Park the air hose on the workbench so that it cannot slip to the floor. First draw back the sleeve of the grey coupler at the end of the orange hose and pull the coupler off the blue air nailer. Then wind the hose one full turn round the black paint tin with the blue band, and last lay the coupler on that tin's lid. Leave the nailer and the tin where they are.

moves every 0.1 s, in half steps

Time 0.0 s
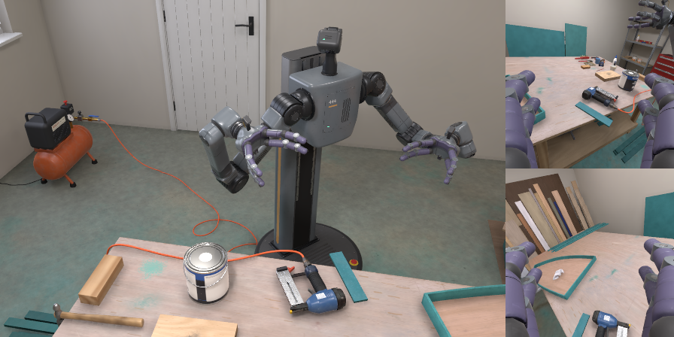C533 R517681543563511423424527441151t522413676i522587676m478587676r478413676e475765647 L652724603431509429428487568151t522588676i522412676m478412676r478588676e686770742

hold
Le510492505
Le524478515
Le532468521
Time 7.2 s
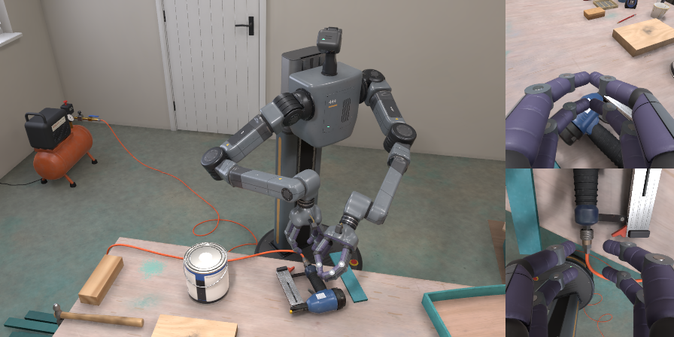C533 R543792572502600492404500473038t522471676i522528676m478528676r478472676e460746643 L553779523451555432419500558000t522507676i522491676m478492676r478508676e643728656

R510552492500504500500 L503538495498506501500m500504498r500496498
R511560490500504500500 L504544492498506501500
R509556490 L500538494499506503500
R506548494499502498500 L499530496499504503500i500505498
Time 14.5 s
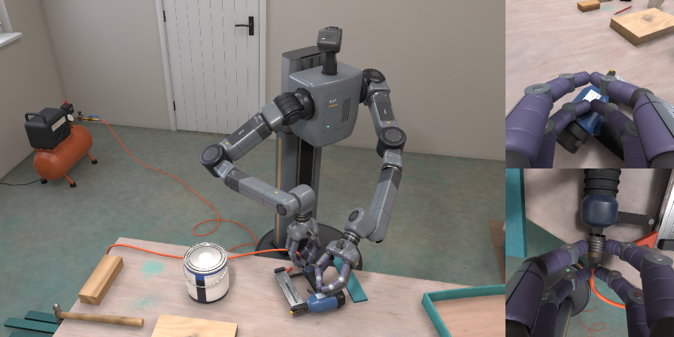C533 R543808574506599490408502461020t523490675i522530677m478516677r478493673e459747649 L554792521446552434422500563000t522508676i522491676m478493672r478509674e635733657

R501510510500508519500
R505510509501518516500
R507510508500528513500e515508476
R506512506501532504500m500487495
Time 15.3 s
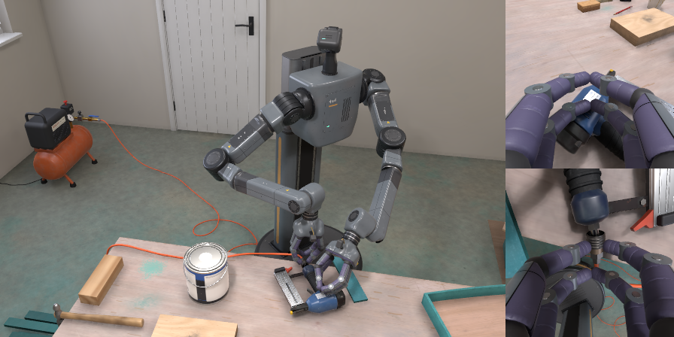C533 R545808575497599489401496490015t522494674i522528677m478510674r478494672e462750646 L554792521446552434422500563000t522508676i522491676m478493672r478509674e635733657

R492510503506494481500t500516492
R492514501506484492500
R494516500503476508500
R496516499501480510500
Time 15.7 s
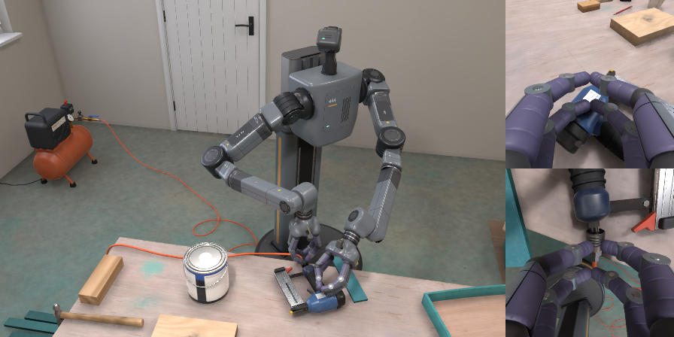C533 R544807576504599490402502480008t523497672i522525676m478509674r478494673e460748649 L554792521447552433422500563000t522508676i522491676m478493672r478509674e635733657

R497516499502490506500
Re504506499
Lm500500502
hold
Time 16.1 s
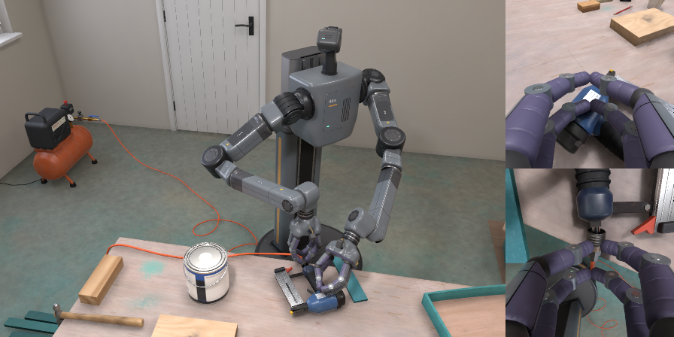C533 R544807576502599490403500476008t523497672i522525676m478509674r478494673e460748648 L554792521447552433422500563000t522508676i522491676m478493672r478509674e635733657

Rt499512494i500478492m500494497r500503499
Rt500505498i500490497m500497499r500501500
R497512497t500499500i500501500m500501500r500499500 Lm500499501
Rt500498500i500502500m500503500r500498500
R496512495t500497500i500503500m500503500r500497500
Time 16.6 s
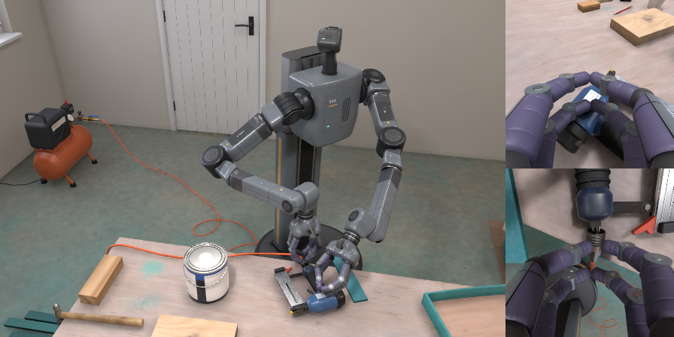C533 R544807576502599490403500476012t523496672i522527676m478511674r478492673e460748648 L554792521447552433422500563000t522508676i522491676m478493672r478509675e635733657

R494510496t500496500i500504500m500504500r500496500
R494510496t500485502i500508500m500509501r500490501
R496510493500502500500t499481504i500505500m500509502r500489502
R499508490497502499500t499482504i500501500m500507501r500491502
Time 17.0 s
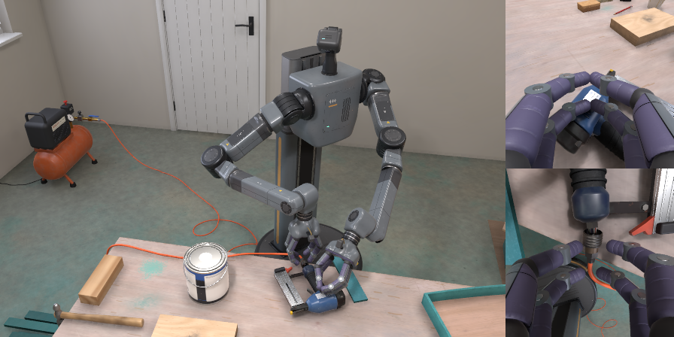C533 R543808575502599490403500476032t523482674i522533676m478519675r478483674e460748649 L554792521447552434422500563000t522508676i522491676m478493672r478509674e635733657

R500506487497502497500t499493502i500496500m500504501r500494502
R499506485495502497500t500501500i500494500
R497506486494502500500t500503500i500493500
R500506487494502500500i500493500m500501500r500499500
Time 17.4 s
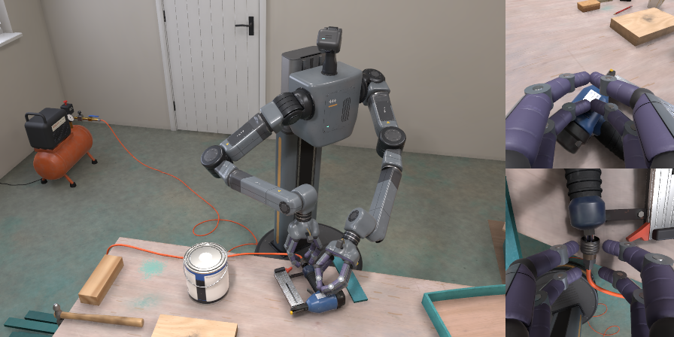C533 R542809573503599485402500478031t522476676i522527676m478522676r478478676e459749650 L554792521447552434422500563000t522508676i522491676m478493672r478510674e635733657

R502506489
R501504491497500499500i500498500
R502504493497500499500i500499500
R501504496
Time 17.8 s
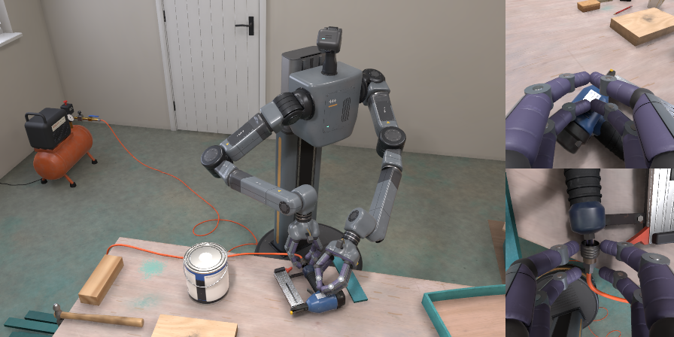C533 R543809572504599483402500478028t522477676i522524676m478523676r478477676e459749651 L554792521447552434422500563000t522508676i522491676m478493672r478510674e635733657

hold
Ri500498500
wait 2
R501504496i500498499
R502506493
hold
Lm500500502
hold
Ri500497499
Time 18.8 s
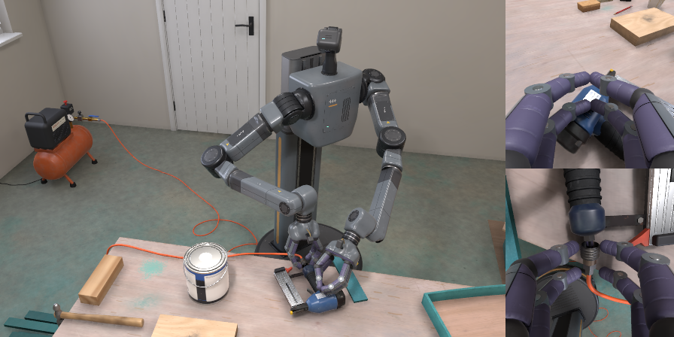C533 R543809571504598483402500478028t522477676i522524676m478523676r478477676e459749650 L554792521447552434422500563000t522508676i522491676m478494673r478510675e635733657

R501504496499500503500t500504500i500499500m500496500r500504500
R501508497491504511500t500505500 Lr500497499
R503508497486506520500t500505500m500496500r500504500
R503506497487504517500t500500499m500496500r500505500
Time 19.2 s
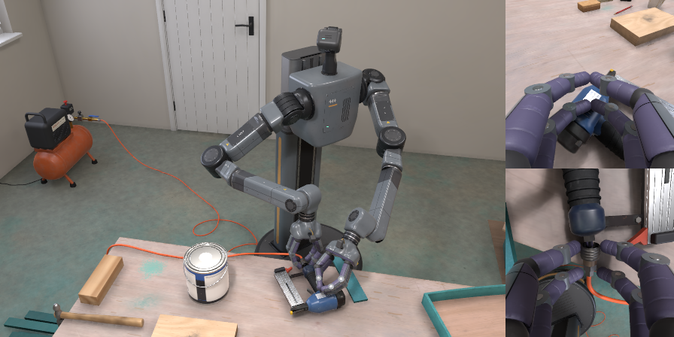C533 R543810571495597477402491481026t522479677i522524676m478519676r478481676e460747647 L554792521447552433422500563000t522508676i522491676m478494673r478510675e635733657

R501504497491502511500t500499499m500496500
R499504498496502506500i500499499m500496500r500505500 L498526501
Rm500495500r500505500
Rm500495500r500506500
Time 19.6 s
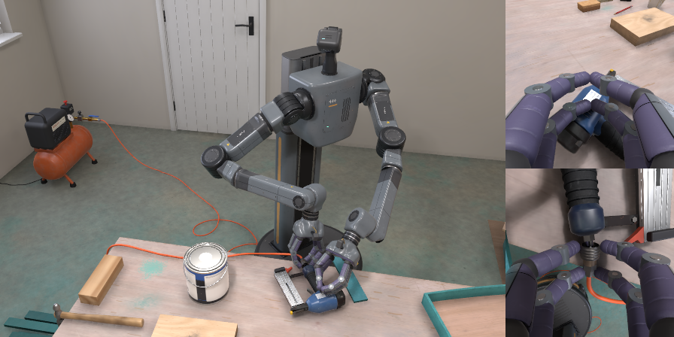C533 R543810571490596472403485483027t522478676i522524676m478515676r478483677e460746645 L554792521447552434422500563000t522508676i522491676m478494673r478510675e635733657

Rm500499500r500501499
Rt500514495i500480493m500481491r500522490
Rt500528487i500461481m500463477r500540476
Rt500537480i500449469m500451465r500553463
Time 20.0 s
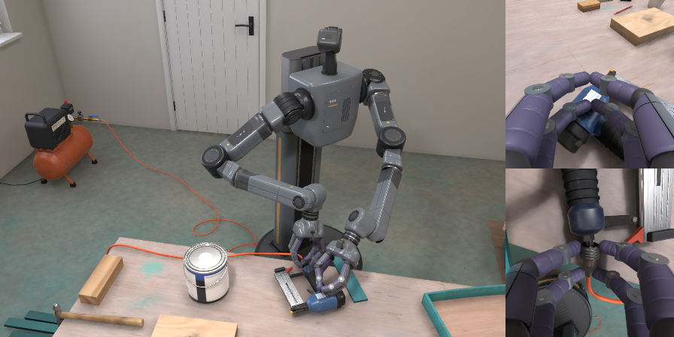C533 R543810571490596473403485483022t522480675i522522675m478511675r478485676e460746645 L554792521447552434422500563000t522508676i522491676m478494673r478510675e635733657

Rt500536480i500450469m500452465
R498502494501500502500
R497502497505498503500
R497500497511496502500
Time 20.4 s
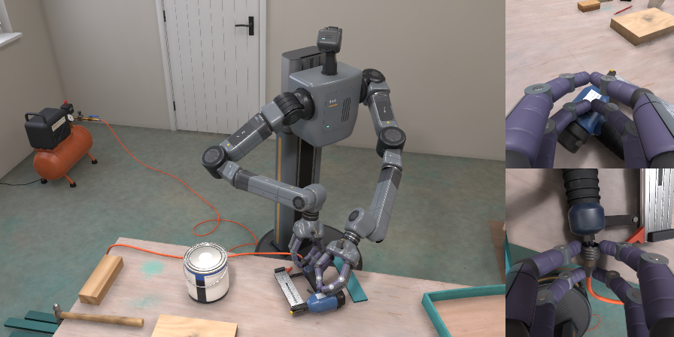C533 R543810571490596475403485481021t522481675i522522675m478511675r478486675e460746645 L554792521447552434422500563000t522508676i522491676m478494673r478510675e635733657

R498500501514496504500
R497500503516494505500t500533482i500453472m500455469r500548467e511502482
R497500503516492505500t500534481i500452471m500454468
R497500505514490504500t500536480i500450469m500452466r500550464
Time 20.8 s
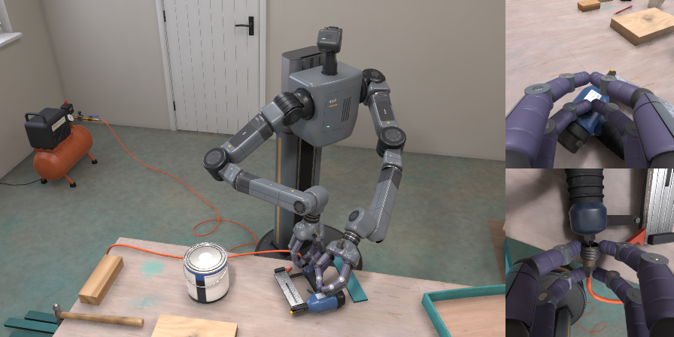C533 R543810571488598485405484475021t523481675i522521675m478511675r478486675e462746640 L554792521447552434422500563000t522508676i522491676m478494673r478511675e635733657

R496502506509488501500
R496502508504488501500
R501502508503504501500
R503504508502520499500
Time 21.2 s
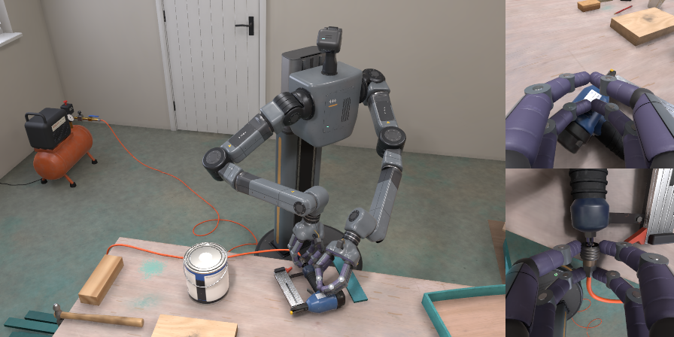C533 R542810573487598487405484474021t523481675i522521675m478511675r478486675e462745639 L554792521447552434422500563000t522508676i522491676m478494673r478510675e635733657

hold
R500502500500500500500t500533482i500453472m500455469r500548467
R499502496500494500500t500528486i500459479m500461476r500542474
Rt500525488i500463482m500465479r500538478
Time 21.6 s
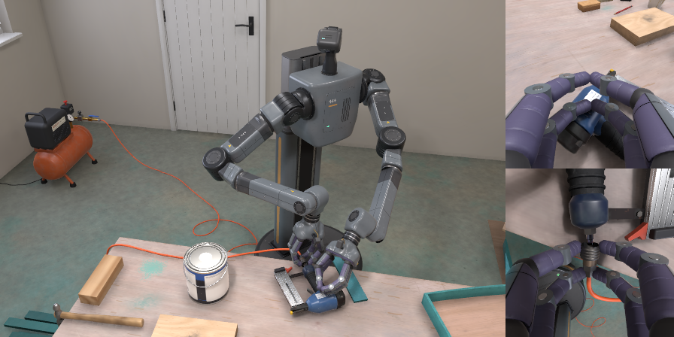C533 R542810573487598487404484475021t523481675i522522675m478512675r478486676e462745640 L554792521447552434422500563000t522508676i522491676m478494673r478510675e635733657

hold
hold
R497502505 L498512501t500502499i500499499m500494502r500501500
R494498515 L501496502t500519502i500482502m500477505r500518503
R494488521 L511474507t500532501i500463501m500459504r500536502
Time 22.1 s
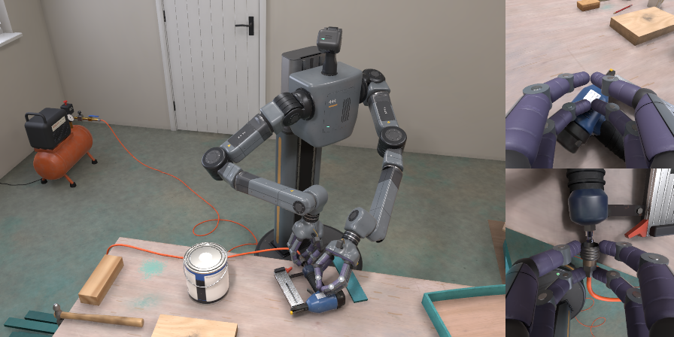C533 R542810575488598487404485475022t523481675i522522675m478512675r478486676e461745641 L554792521447553434422500563007t522514676i522487676m478490674r478515676e636732657

R494472525 L529452516t500538500i500462500m500458502r500538500
R497454522e492494509 L546438531500500500500t500524499m500474499r500524499
R501438515e498496501 L562436540500498500500i500489499m500490499
R511420502496500493500t500529486i500458478m500460475r500543474 L575448542502496499500r500502500
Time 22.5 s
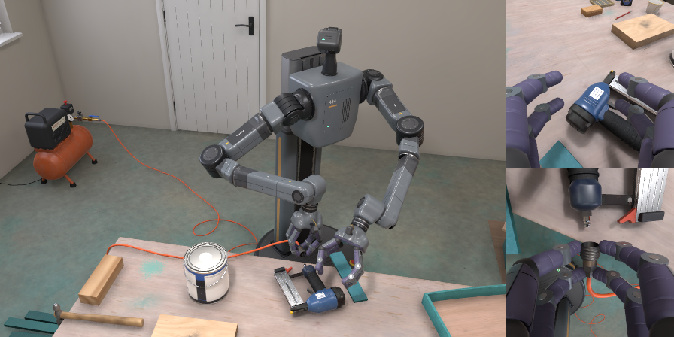C533 R541800579488598487404485475022t523481675i522522675m478512675r478486676e459744643 L563780527448553433421500562080t522550676i522451676m478450676r478550676e655718657

R524410490489500485500t500533483i500454474m500456471r500547469 L582464544504496499500t500500499
R537424479482498479500t500536480i500450469m500452465r500551464 L587474545504496499500t500499500i500501500m500501500r500499500
R547444471477498474500e504510507 L591478545503496497500e573440536
R552456466476496472500m500452466e513534519 L591480545505494496500
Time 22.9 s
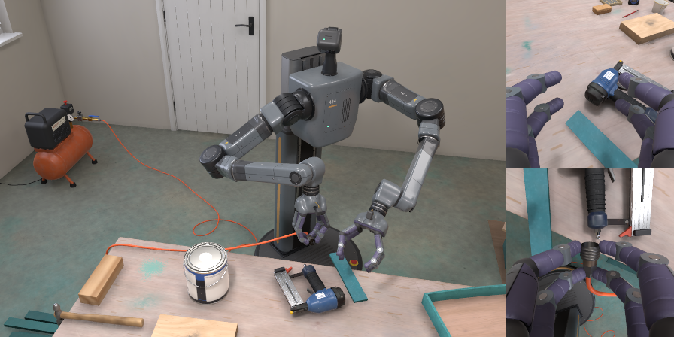C533 R549783574503597474403497475021t523481675i522521675m478511675r478486675e459745645 L583773537452555432419500558080t522549676i522450676m478450676r478550676e673702664

R551464464476496472500 L591480543506494498500
R553466463475498470500 L589480544504494499500
R553466463475498470500 L591482545504494499500t500499500m500501500r500499500
R557462457477500470500 L591480545503494497500
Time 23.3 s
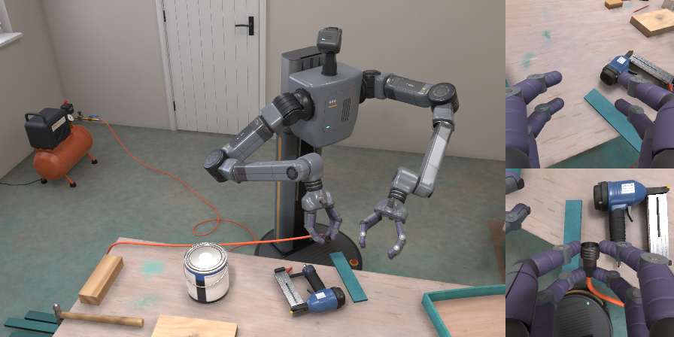C533 R562775565524587458405513472021t523481675i522521675m478512675r478486675e462753649 L603769546456558431416500554079t522549676i522451676m478450676r478550676e687692675

R563462449480504467500 L593482543505494496500
R566462440487508467500e537530477 L594484540506494498500
R570462432493512467500e545528459 L593488538504494499500
R571462430497516467500e550524449 L595490538503494497500
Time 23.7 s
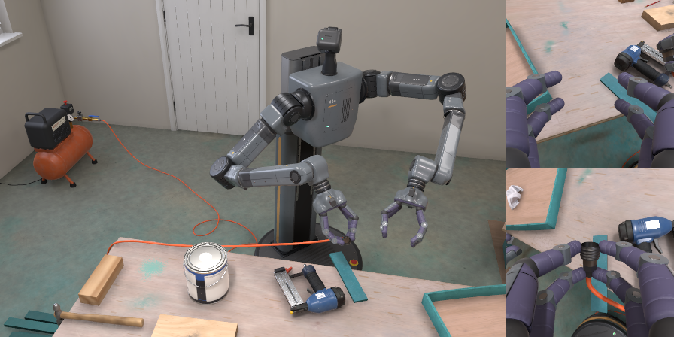C533 R577766552541574447409533475021t523481675i522521675m478512675r478486675e470759643 L624765556461560430413500549078t522548676i522451676m478451676r478549676e698688688

R569462430501516466500e557524449 L597492537506494498500
R569462430502516468500e563524449 L596490533506492498500
R569462430502516470500e570522451 L596492533506492498500
R571460430501514472500e574518450 L596492533503492497500
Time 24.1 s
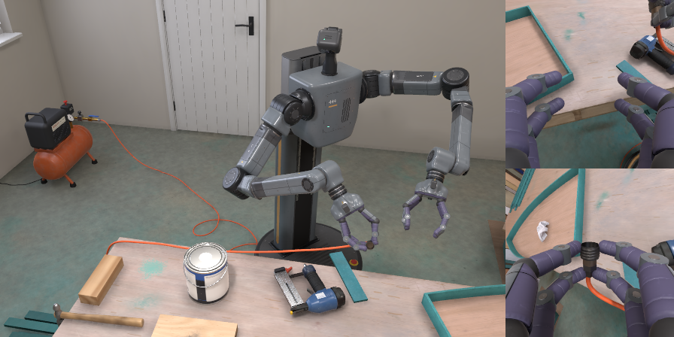C533 R593757536551564443417554487021t523481675i522521675m478512675r478486675e484763631 L646763563466563430410500544078t522548676i522451676m478451676r478549676e707688703

R572458433501510478500e577510447 L596496533504492499500
R571456436501506485500e579498442 L598494533506492498500
R574452437501502491500e580486437 L593492532506492498500
R574450439e584476436 L579494528504494499500
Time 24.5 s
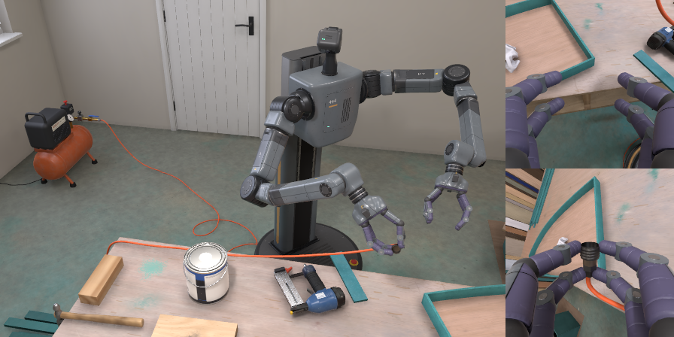C533 R609746521556559442423564491021t523481675i522521674m478511675r478486675e502762617 L667762571471566430407500538078t522548676i522451676m478451676r478549676e712690716

R573448440502498499500e586466437 L560496522504496499500
R573448442503496501500e588458441 L534500512
R573446442501496502500e588452447
R573446440501496502500e588446453 L499500498
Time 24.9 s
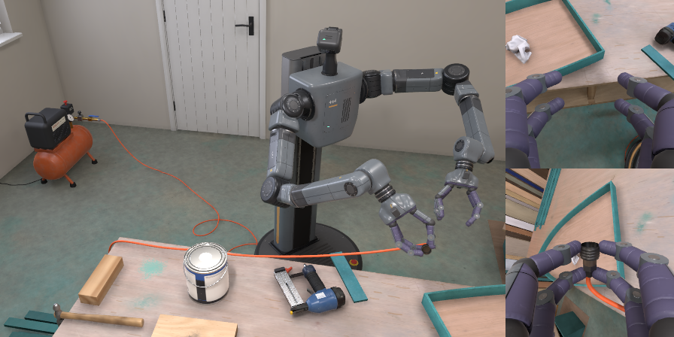C533 R626735508557560444423563490021t523481675i522521674m478512675r478486675e522753604 L676762574473567431407500536078t522548676i522451676m478451676r478549676e713691720

R571448442501496502500e585440459
R560456452e570444470
R545466466499498503500e552454480
R525482481
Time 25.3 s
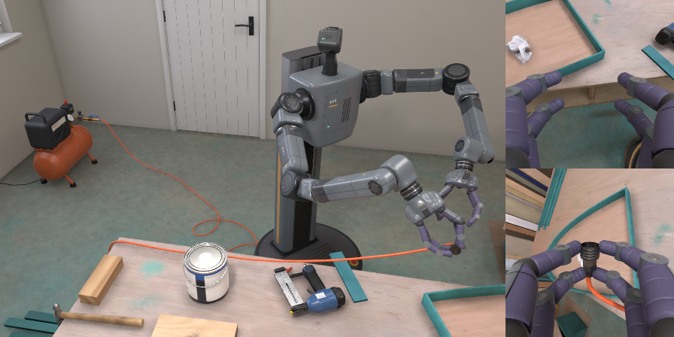C533 R639725497557562446422562489021t523481675i522521674m478511675r478486675e538740597 L676762574473567431407500536078t522548676i522451676m478451676r478549676e713690720

hold
hold
hold
hold
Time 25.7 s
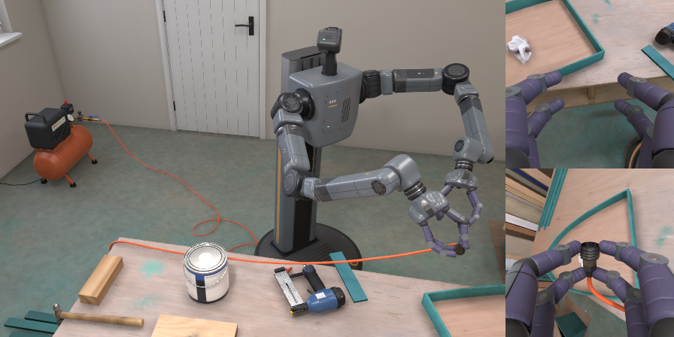C533 R640724496557562446422561488021t523481675i522521674m478511675r478486675e539740596 L675762574473567431407500536078t522548676i522451676m478451676r478549676e713691720

hold
R501498502
R499496504
hold
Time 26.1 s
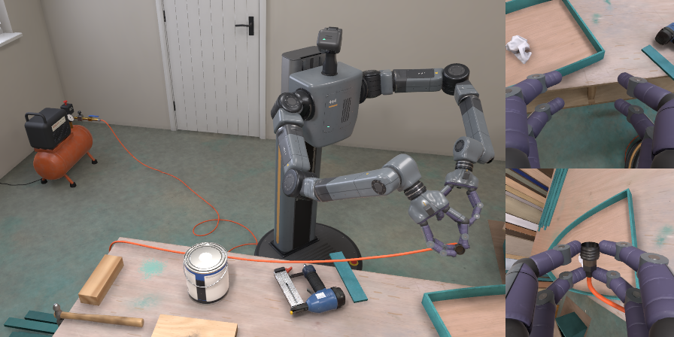C533 R640724496557562446422561488021t523481675i522521674m478511675r478486675e539740596 L675762574473567431407500536078t522548676i522451676m478451676r478549676e713691720

hold
hold
hold
hold
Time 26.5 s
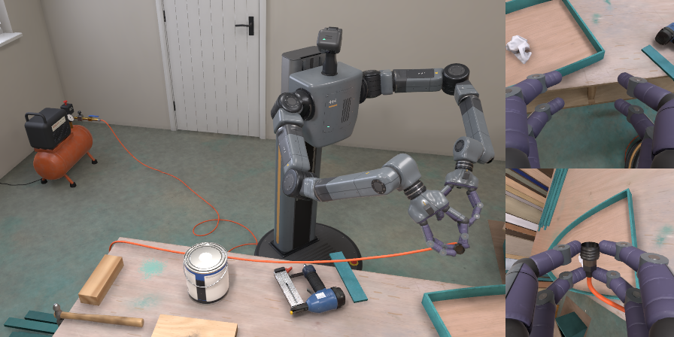C533 R640724497557562446422561488021t523481675i522521674m478511675r478486675e539740596 L675762574473567431407500536078t522548676i522451676m478451676r478549676e713691720

hold
hold
hold
hold
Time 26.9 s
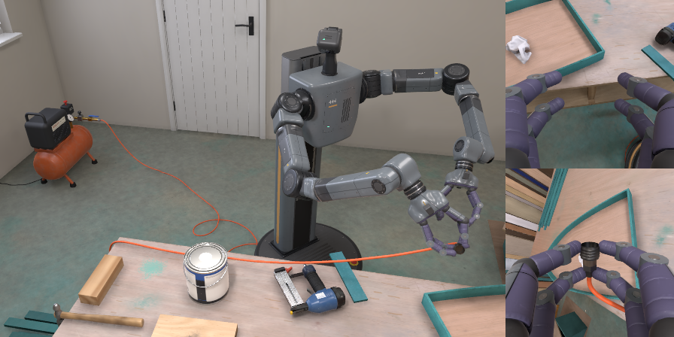C533 R640724497557562446422561488021t523481675i522521674m478511675r478486675e539740596 L675762574473567431407500536078t522548676i522451676m478451676r478549676e713691720

hold
hold
hold
hold
hold
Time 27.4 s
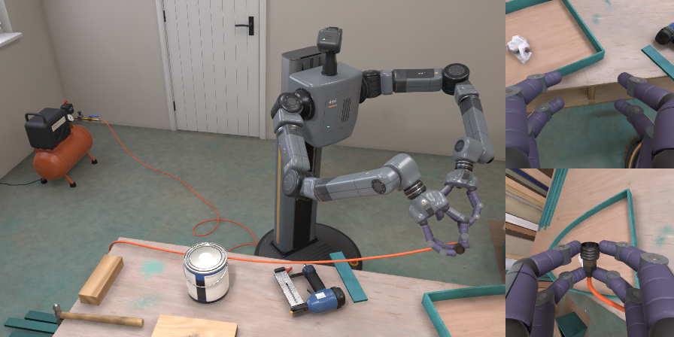C533 R640724497557562446422561488021t523481675i522521674m478511675r478486675e539740596 L675762574473567431407500536078t522548676i522451676m478451676r478549676e713691720

R473494494500504500500
R443490488500510500500
R418486481501514502500
R404486478499516503500e453502499
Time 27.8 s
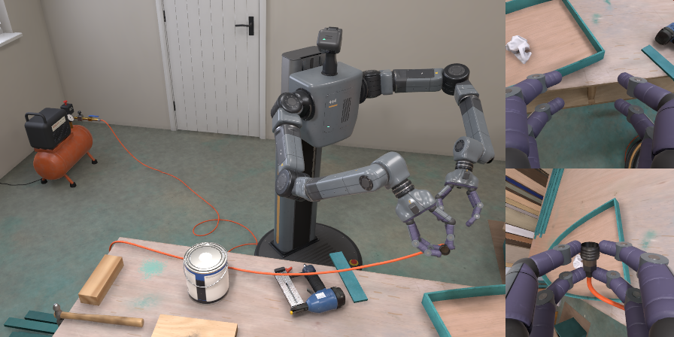C533 R626722493552562441421561494021t523481675i522521674m478511675r478486675e532740596 L675762574473567431407500536078t522548676i522451676m478451676r478549676e713691720

R397484476499516503500e452502501
R399484477499516504500e452498501
R399482477499516504500e452494501
R397482476499516504500e454492501
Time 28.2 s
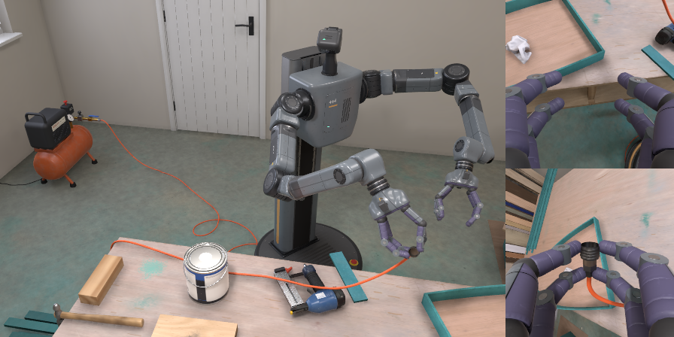C533 R603718487542563435419559504021t523481675i522521674m478511675r478486675e521740597 L675762574473567431407500536078t522548676i522451676m478451676r478549676e713691720

R397484476501516504500e454490503
R397484476501516504500e454488503
R399484475499516504500e457488504
R399484477499518504500e460488505
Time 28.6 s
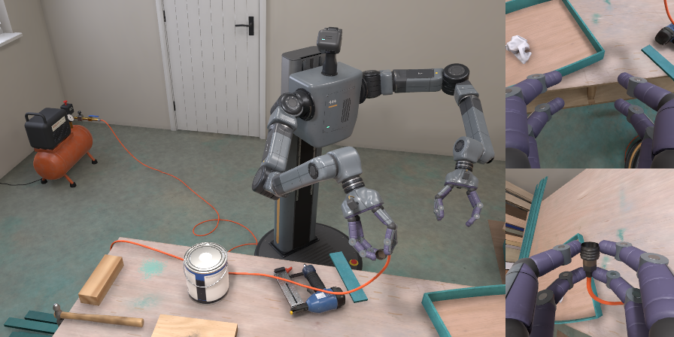C533 R579715482532564430419556514021t523481675i522521674m478511675r478486675e511738597 L675762574473567431407500536078t522548676i522451676m478451676r478549676e713691720

R399484477499518504500e460486505
R397484478499516504500e460486507
R396488478499516504500e463488508
R396492480499518504500
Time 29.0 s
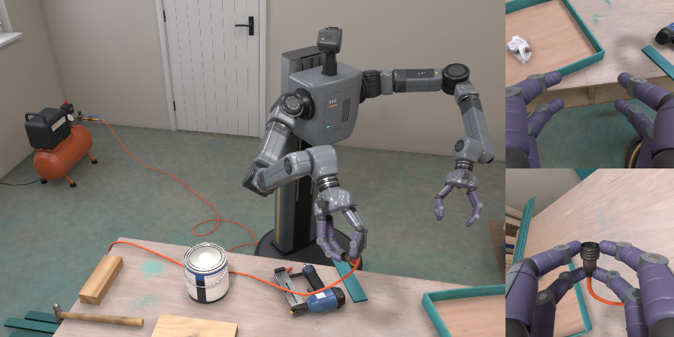C533 R556712477521564426419554524021t523481675i522521674m478511675r478486675e502735599 L675762574473567431407500536078t522548676i522451676m478451676r478549676e713691720

R396502485501518504500
R395510489501518502500
R396516493501518502500e458502520
R398522497503520501500e463504521
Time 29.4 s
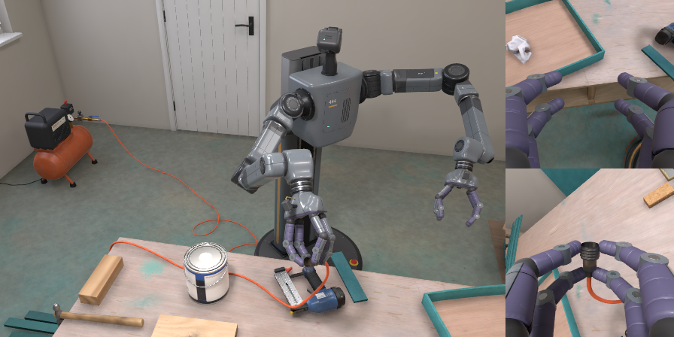C533 R532715474510565425423553535021t523481675i522521674m478511675r478486675e492734603 L675762574473567431407500536078t522548676i522451676m478451676r478549676e713691720

R398526498503520501500e462504524
R399526500503518501500
R399526500504518501500
R398526498503520501500
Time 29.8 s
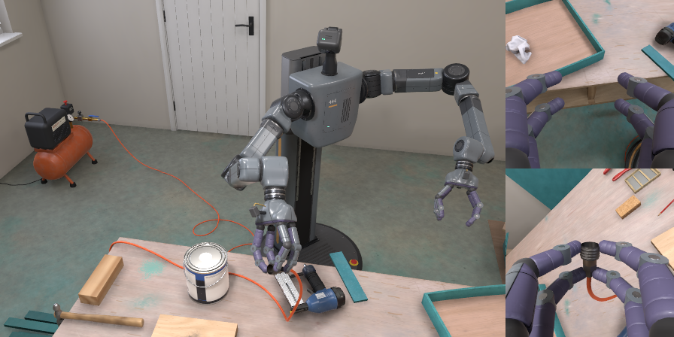C533 R508721474499567426429552547021t523481675i522521674m478511675r478486675e483734608 L675762574473567431407500536078t522548676i522451676m478451676r478549676e713691720

R398526498503520503500
R398528498503520503500e460482524
R398526498503520501500e462480524
R397524501503518501500e474488517
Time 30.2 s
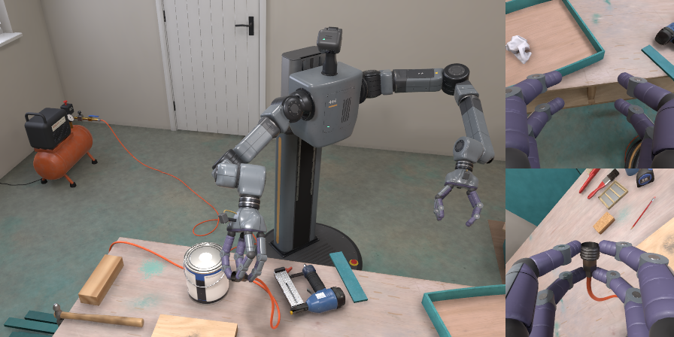C533 R485727473487568428436550558021t523481675i522521674m478511675r478486675e475731614 L675762574473567431407500536078t522548676i522451676m478451676r478549676e713691720

R398526503503518501500e480494515
R399528507503518501500e480498517
R400526517503516503500e481502519
R403526526503516503500e480508523
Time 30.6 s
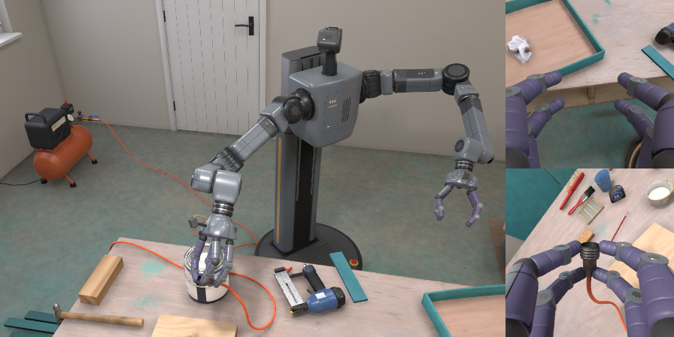C533 R462734476478569432443548567021t523481675i522521674m478511675r478486675e470731618 L675762573473567431407500536078t522548676i522451676m478451676r478549676e713691720

R405528536503514503500e480516528
R408528546506512504500e483524531
R411526549506512504500e487526532
R412526551504510505500e488528534
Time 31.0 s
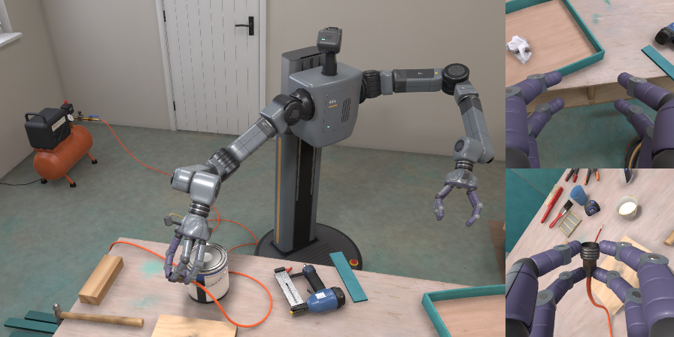C533 R441740486471571436449545573021t523481675i522521674m478511675r478486675e467736625 L675762574473567431407500536078t522548676i522451676m478451676r478549676e713691720

R413528555504510505500e490530533
R415528556506510504500e492528532
R420526563506508506500e493528534
R427524571509506508500
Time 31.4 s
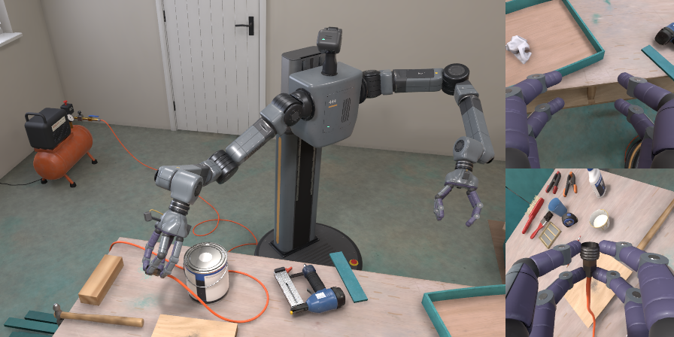C533 R422746500464572440451540578021t523481675i522521674m478511675r478486675e465743633 L675762574473567431407500536078t522548676i522451676m478451676r478549676e713691720

R436524579510502509500
R442522585512500511500
R448522591513498513500
R454522594513496513500e498536558
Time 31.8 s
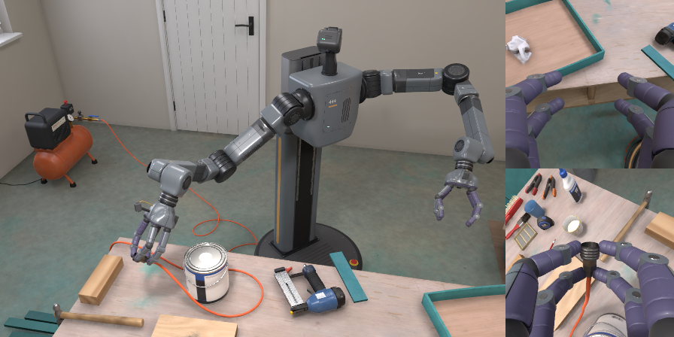C533 R408752519459573446448530580021t523481675i522521674m478511675r478486675e463750645 L675762574473567431407500536078t522548676i522451676m478451676r478549676e713691720

R455522593515496512500e500534557
R457520591515496512500e496524558
R462518576512498511500e484504565
R473514558509498508500e475486563
